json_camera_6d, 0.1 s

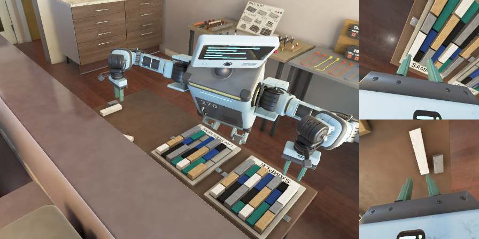R -327 -121 1455, -5 82 57, -66 -46 59, 35. L 409 200 975, -7 81 58, -87 -33 36, 40. Base. Camera 842, 6 -82 -58
{"right": {"position": [-0.327, -0.121, 1.455], "rotation": [-0.749, 0.347, -0.564, -0.660, -0.460, 0.594], "gripper": 0.035}, "left": {"position": [0.409, 0.200, 0.975], "rotation": [-0.487, 0.481, -0.729, -0.871, -0.331, 0.364], "gripper": 0.040}, "base": [0.000, 0.000, 0.000]}

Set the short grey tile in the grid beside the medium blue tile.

{"right": {"position": [-0.357, -0.138, 1.483], "rotation": [-0.751, 0.345, -0.563, -0.658, -0.463, 0.594], "gripper": 0.035}, "left": {"position": [0.409, 0.199, 0.975], "rotation": [-0.487, 0.480, -0.729, -0.871, -0.331, 0.364], "gripper": 0.040}, "base": [0.000, 0.000, 0.000]}
